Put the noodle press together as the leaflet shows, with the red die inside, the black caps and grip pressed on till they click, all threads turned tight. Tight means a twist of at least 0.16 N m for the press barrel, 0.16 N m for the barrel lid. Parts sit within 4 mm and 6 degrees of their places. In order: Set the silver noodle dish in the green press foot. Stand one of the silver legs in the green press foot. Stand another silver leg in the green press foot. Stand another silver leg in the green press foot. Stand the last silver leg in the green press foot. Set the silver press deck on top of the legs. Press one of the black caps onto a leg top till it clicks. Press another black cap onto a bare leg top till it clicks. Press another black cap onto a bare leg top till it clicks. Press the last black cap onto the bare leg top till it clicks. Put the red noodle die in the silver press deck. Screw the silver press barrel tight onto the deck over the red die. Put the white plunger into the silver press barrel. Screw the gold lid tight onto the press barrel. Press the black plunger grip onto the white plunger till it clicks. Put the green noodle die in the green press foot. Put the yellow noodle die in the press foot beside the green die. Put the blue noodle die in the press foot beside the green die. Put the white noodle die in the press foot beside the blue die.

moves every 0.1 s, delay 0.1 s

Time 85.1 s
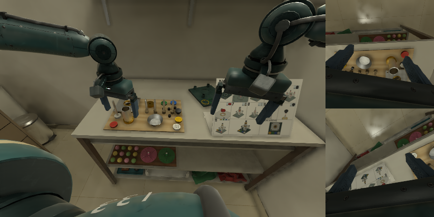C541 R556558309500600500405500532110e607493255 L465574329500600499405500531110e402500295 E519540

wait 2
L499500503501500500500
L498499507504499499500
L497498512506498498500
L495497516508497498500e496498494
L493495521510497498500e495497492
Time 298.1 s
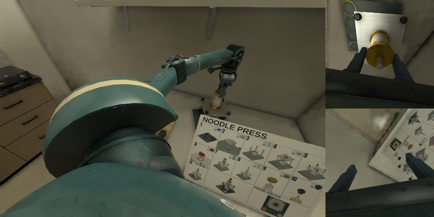C542 R600558244500600500460500592110e594492170 L585594386504600500525499597057e515546353 E566542

hold
L500501500
L500502500
hold
L500503500
hold
L500502500
L501502500
L502502500
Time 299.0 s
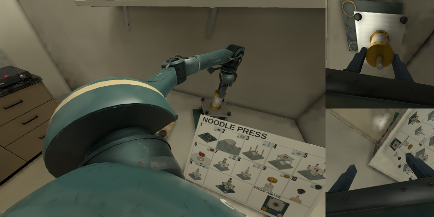C542 R600558244500600500460500592110e594492170 L585594386504600500525499597057e515546353 E566542

L502501499
L502501499
L503502498
hold
L504501497
L504501496
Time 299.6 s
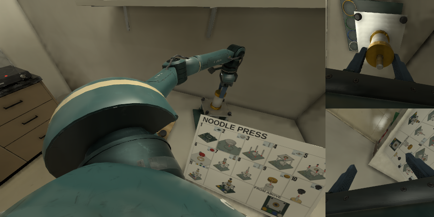C542 R600558244500600500460500592110e595492170 L585594385504600501525499597057e516546353 E566542

L504501495
L504501495499500500500
L502501496
L502501497
L501501498
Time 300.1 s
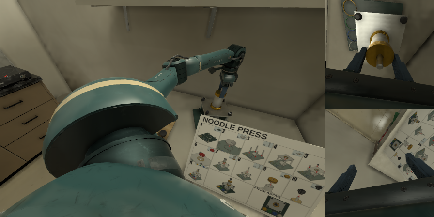C542 R600558244500600500460500592110e595492170 L585594385503600501524499597056e516546353 E566542

L501499498
L501498499
L501497499
L501498499500500500500
L500499499
L500500499
L500502500
L501503500
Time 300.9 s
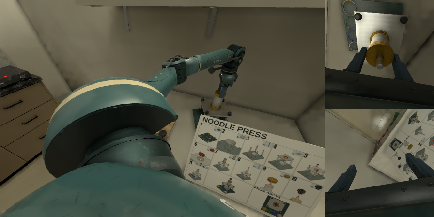C542 R600558244500600500460500592110e594492170 L585594385503600501524499597056e515546353 E566542

hold
L500503500
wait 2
L500502499
L499502499
L499502498
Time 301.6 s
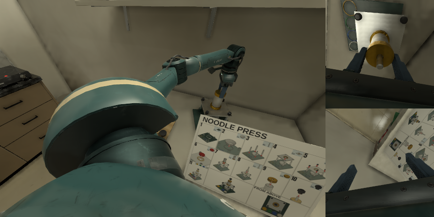C542 R600558244500600500460500592110e594492170 L585594385503600501524499597056e515546353 E566542

hold
L499502498
L498502498
L497502498
L497502498
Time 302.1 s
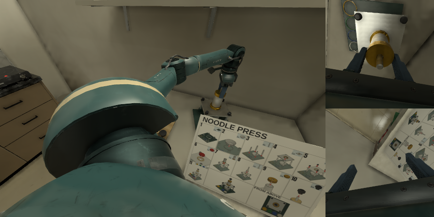C542 R600558244500600500460500592110e594492170 L585594385503600501524499597056e514546353 E566542

hold
L498502499
L499502500
L499502501
L500502501
L500501501
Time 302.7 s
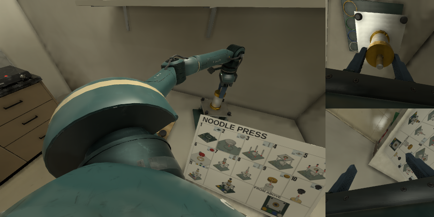C542 R600558244500600500460500592110e594492170 L584594385503600501524499597056e514546353 E566542

L500502501
hold
L500502501
hold
L499501501
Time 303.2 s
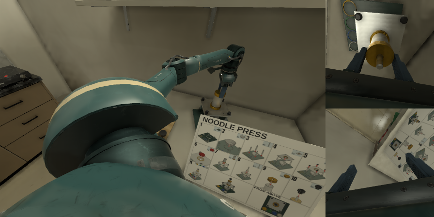C542 R600558244500600500460500592110e594492170 L585594385503600500524499597056e515546353 E566542

L498501501
L497502501
L498502502
L498501503
L497501504
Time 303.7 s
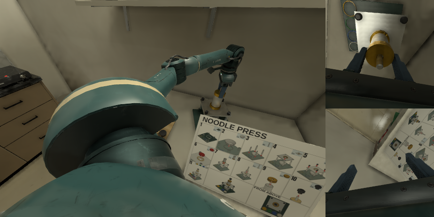C542 R600558244500600500460500592110e594492170 L584594386503600500524499597056e515546353 E566542

L497502504
L497502505
L500500501500500500500
L500500500
hold
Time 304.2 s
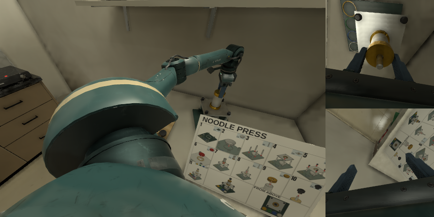C542 R600558244500600500460500592110e594492170 L584594386504600500525499597056e515546353 E566542

hold
hold
L499500501500500500513
hold
hold
hold
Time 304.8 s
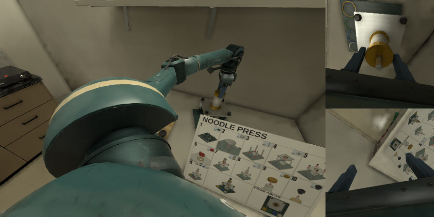C542 R600558244500600500460500592110e594492170 L584594386504600501524499597066e514546353 E566542

hold
L500500500500500501500
L500500500500500502500
L500500499500500502500
L500499499500500502500
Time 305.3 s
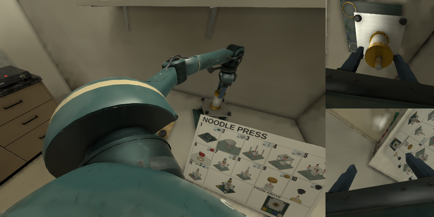C542 R600558244500600500460500592110e594492170 L584594386502600500524499597069e515545353 E566542

L500499499500497502500
L500500500500493501500
L500500500500494500500
L500500500500497500500
hold
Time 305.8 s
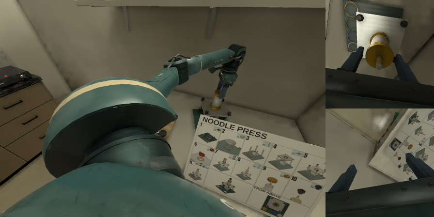C542 R600558244500600500460500592110e594492170 L584594386500600501518500598069e517545352 E566542

hold
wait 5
L501500499
L501500499500500500460
L501500500500500500460
L500500500500500500460
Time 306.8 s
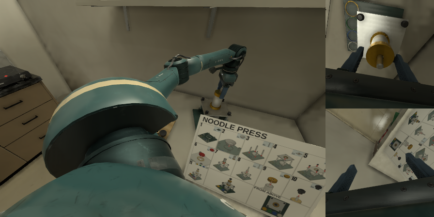C542 R600558244500600500460500592110e594492170 L584594385500600501517500599065e517545352 E566542

L500500500500500500460
L500500500500500500490
L500500500500500500490
L500500500500500500490
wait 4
L500501499
L500502499500504500500
L500503500500523500500
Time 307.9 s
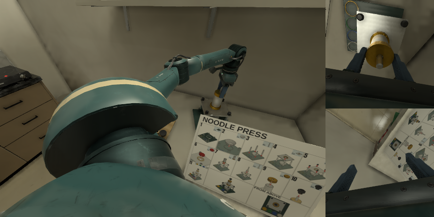C542 R600558244500600500460500592110e594492170 L584594385500600501517499599057e517545352 E566542

L500503500500543500500
L500503500500553500500
L500503500500555500500
L500503500501555500500
L500503500501556500500
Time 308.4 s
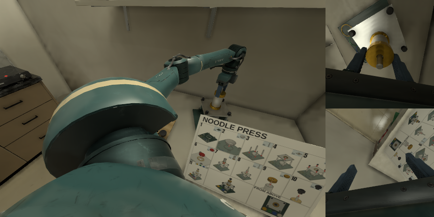C542 R600558244500600500460500592110e594492170 L584594385500600500578500562057e517545352 E566542

L500503500500556500500
L500503500500556500500
L500503500501555500500
L500503500501555501500
L501503500500556501500
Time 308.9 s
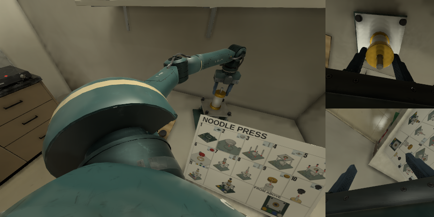C542 R600558244500600500460500592110e594492170 L584594385500600501594500466057e516544353 E566542

L500503500500556501500
L500503500500555501500
L500503500501555501500
L501503500501556501500
L501503500501556501500
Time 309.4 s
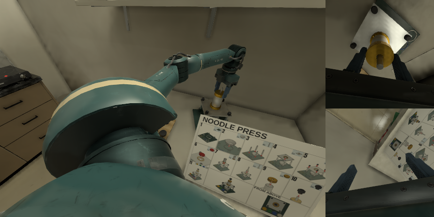C542 R600558244500600500460500592110e595492170 L584594385500600500521500402057e516543353 E566542

L501503500501556501500
L500503500501556501500
L500503500501556500500
L501503500501555500500
L501503500501555500500
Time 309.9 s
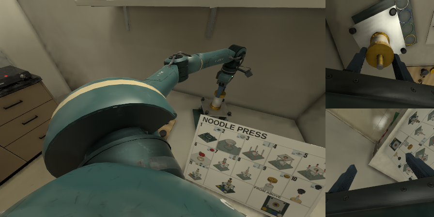C542 R600558244500600500460500592110e594492170 L584594385500600501427500431057e516543353 E566542

L501503499500556500500
L501503499500556500500
L500503499500556500500
L500503499500556500500
L500503500500552501500
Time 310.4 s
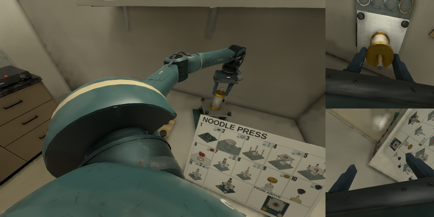C542 R600558244500600500460500592110e594492170 L584595385500600501403500526057e516542353 E566542

L501503500500533501500
hold
hold
L500502499500501500500
hold
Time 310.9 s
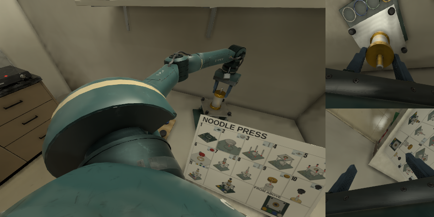C542 R600558244500600500460500592110e595492170 L584595386500600500427500568057e517542353 E566542

hold
L500500500
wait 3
L500500500500500500512
hold
hold
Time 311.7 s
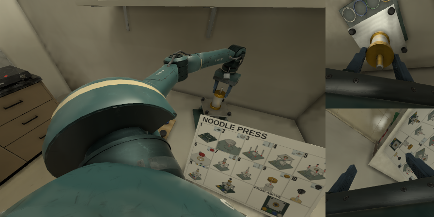C542 R600558244500600500460500592110e594492170 L584595385500600500427500569061e516542353 E566542

hold
L500500500500498500500
L500501500500483500500
L500502499500463500500
L501502499500451500500
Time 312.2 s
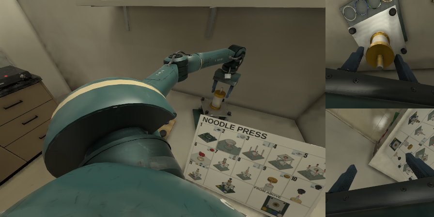C542 R600558244500600500460500592110e594492170 L584595385500600500421500561069e516542353 E566542

L500501500500449500500
L500500500500448500500
L500500500500448500500
L500500500500448500500
L500500500500449499500
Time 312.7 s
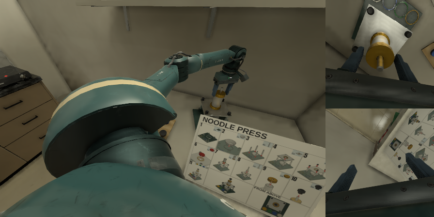C542 R600558244500600500460500592110e594492170 L584595385500600501404500472069e517543353 E566542

L500500500500449499500
L499501500500448500500
L500501500500448500500
L500500500500449499500
L500499500500448499500
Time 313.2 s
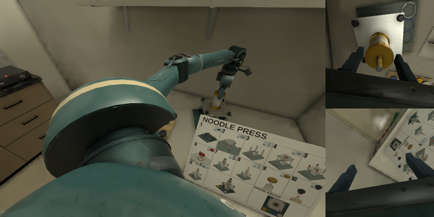C542 R600558244500600500460500592110e594492170 L584595385499600501468501405069e517544353 E566542

L500500500499448500500
L500500500499448500500
L500500500500449500500
L500500500500449500500
L500500500500448499500
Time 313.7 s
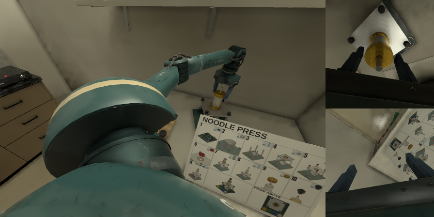C542 R600558244500600500460500592110e594492170 L584595385500600500559501419069e517544352 E566542

L500500500500448500500
L500500500500450500500
L500500500500466500500
L500500500500486500500
L500500500500497500500
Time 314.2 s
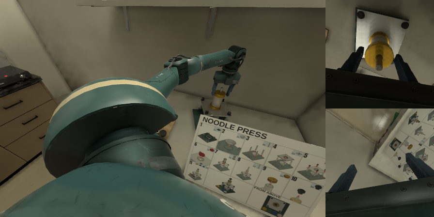C542 R600558244500600500460500592110e594492170 L584595385500600501600500492069e517545352 E566542

hold
hold
L500500500500500500460
L500500500500500500460
L500500500500500500460
L500500500500500500460
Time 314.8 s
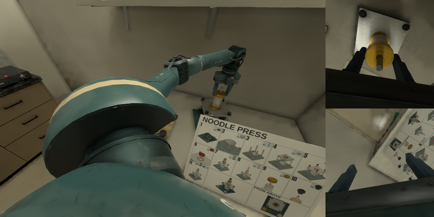C542 R600558244500600500460500592110e594492170 L584595385500600501600500495057e517545352 E566542

L500500500500500500490
L500500500500500500490
L500500500500500500490
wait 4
L500500500500522500500
L500500500500543500500
L501500500500551500500
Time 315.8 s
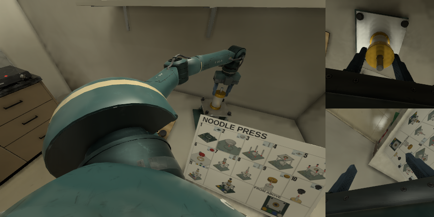C542 R600558244500600500460500592110e594492170 L584595385500600500596500474057e517545352 E566542

L501500500500552500500
L501500500501552500500
L500500500501552500500
L501500500501552500500
L501500500501552501500
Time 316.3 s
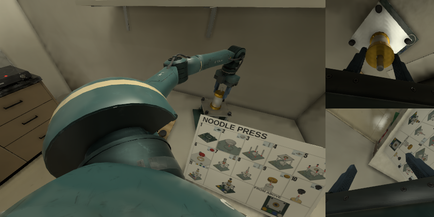C542 R600558244500600500460500592110e594492170 L584595385500600500534500406057e516544353 E566542

L501500500501552501500
L501500500501552500500
L501500500501552500500
L501500500500552500500
L501500499500552500500
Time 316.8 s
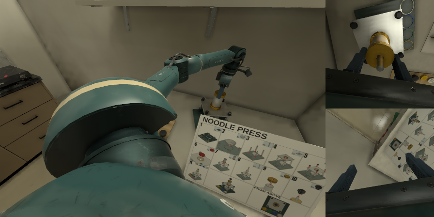C542 R600558244500600500460500592110e594492170 L584595385499600501442500419057e517544352 E566542

L501500499500552500500
L500500499500552500500
L500500499500552500500
L500500499500552500500
L500500499500552500500
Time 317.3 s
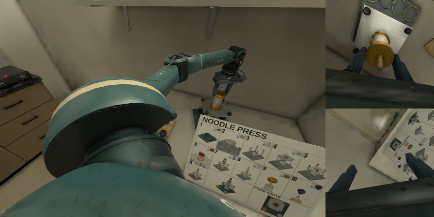C542 R600558244500600500460500592110e594492170 L584596385500600501400500501057e516543353 E566542

L500500499500552500500
L500500499500549500500
L500500499500531500500
hold
hold
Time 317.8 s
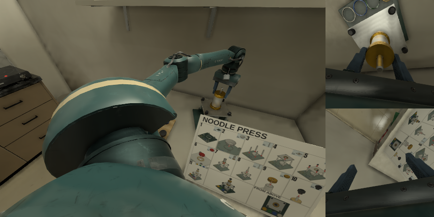C542 R600558244500600500460500592110e594492170 L584596385500600501428500570057e516543353 E566542

L500500500
hold
hold
L500500500500500500512
hold
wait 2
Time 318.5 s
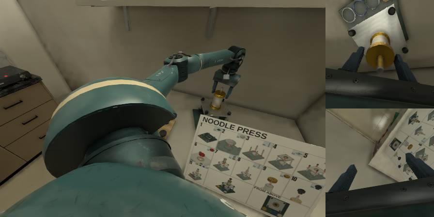C542 R600558244500600500460500592110e594492170 L584596385500600501428500570069e516543353 E566542

L500500500500497500500
L500500500500479500500
L500500500500460500500
L500500500500451500500
L500500500500449500500
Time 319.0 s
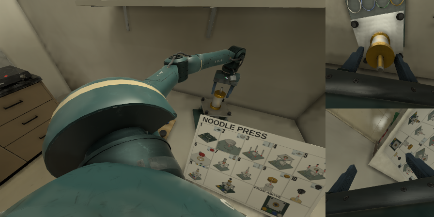C542 R600558244500600500460500592110e594492170 L584596385500600501407500537069e516543353 E566542

L500501500500449500500
L500501500500449500500
L499500500500449499500
L499499500500449499500
L500500500500449500500
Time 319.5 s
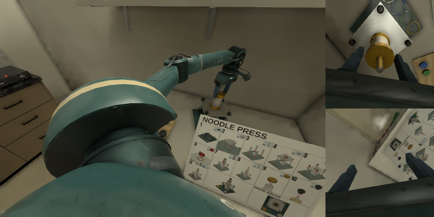C542 R600558244500600500460500592110e594492170 L584596385500600501416501446069e516544353 E566542

L501500500499449500500
L500500500500449499500
L499500500500449499500
L499500500500449500500
L500500500500450500500
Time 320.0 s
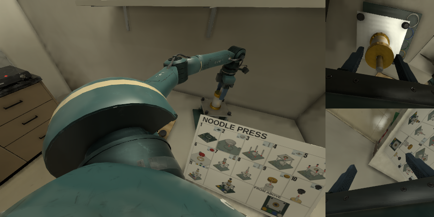C542 R600558244500600500460500592110e594492170 L584596385500600501495501400069e516544353 E566542

L501500500500450500500
L500500500500449499500
L500500500500449499500
L500500500500449500500
L500500500499449500500
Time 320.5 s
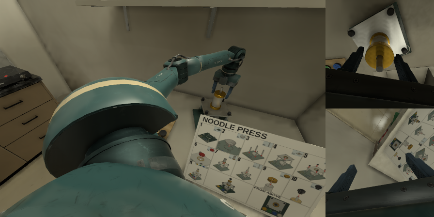C542 R600558244500600500460500592110e594492170 L584596385500600501578501437069e516545353 E566542

L500500500500452500500
L500500500500470500500
hold
L500500500500499500500
L500500500500500500500
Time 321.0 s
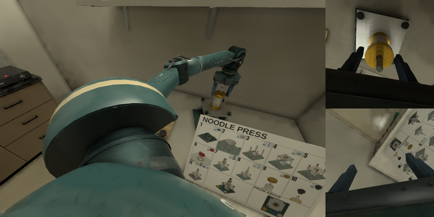C542 R600558244500600500460500592110e594492170 L584596385500600501599500488069e517546352 E566542

L500500500500500500460
L500500500500500500460
L500500500500500500460
L500500500500500500460
L500500500500500500490
L500500500500500500490
L500500500500500500490
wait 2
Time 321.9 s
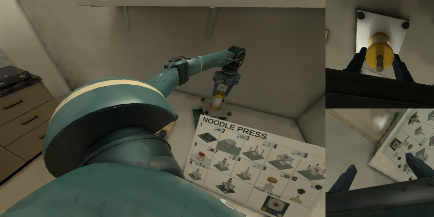C542 R600558244500600500460500592110e594492170 L584596385500600501599500488057e517546352 E566542

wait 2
L500500500500523500500
L500500500500545500500
L500500500500554500500
L501500500500555500500
L501500500500555500500
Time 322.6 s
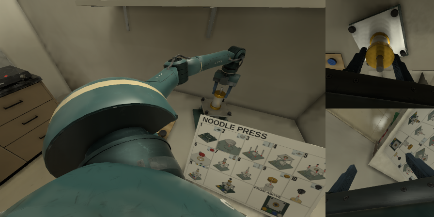C542 R600558244500600500460500592110e594492170 L584596385500600500573500432057e517545352 E566542

L501500500501555500500
L500500500501555500500
L500500500501555501500
L501500500501555501500
L501500500501555500500
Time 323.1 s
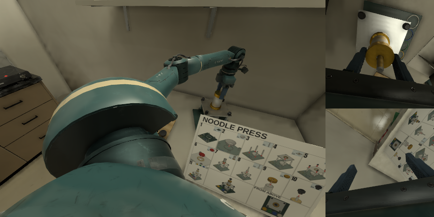C542 R600558244500600500460500592110e594492170 L584596385500600500480500402057e516545352 E566542

L500500500501555500500
L500500500501553500500
L501500500501540500500
L501500500501527500500
L501500500500520500500
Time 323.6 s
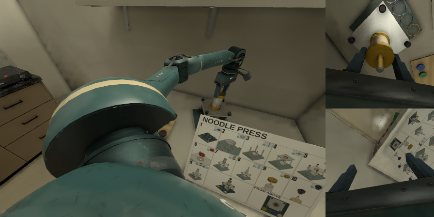C542 R600558244500600500460500592110e594492170 L584596385499600501412500452057e517544352 E566542

L500500500500519500500
L500500499500519500500
L500500499500519500500
L500500500500519500500
L500500500500519500500
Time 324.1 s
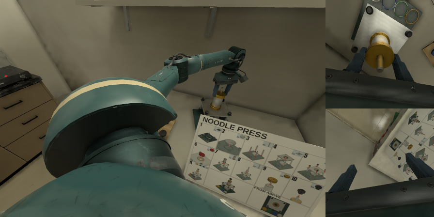C542 R600558244500600500460500592110e594492170 L584596385500600501401500487057e517544353 E566542

L500500500500518500500
L500500500500518500500
L501500500500519500500
L500500499500519500500
L500500499500514500500
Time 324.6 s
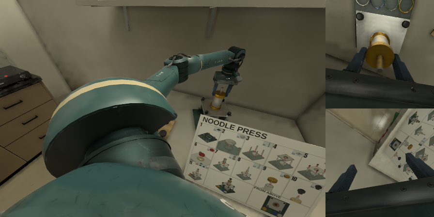C542 R600558244500600500460500592110e594492170 L584596385500600501402500521057e517544353 E566542

L500500499500509500500
L500500500500498500500
hold
hold
hold
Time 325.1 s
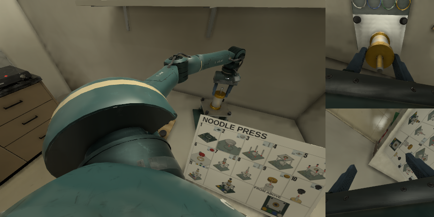C542 R600558244500600500460500592110e594492170 L584596385500600501404500527057e516544353 E566542

hold
L500500500500499500513
hold
hold
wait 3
L500488500
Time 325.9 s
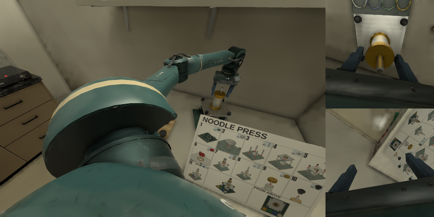C542 R600558244500600500460500592110e594492170 L584596385500600501404500526070e516544353 E566542

L499475500
L495462498
L489457495500499500500
L478468491497494499500
L469487486493489499486
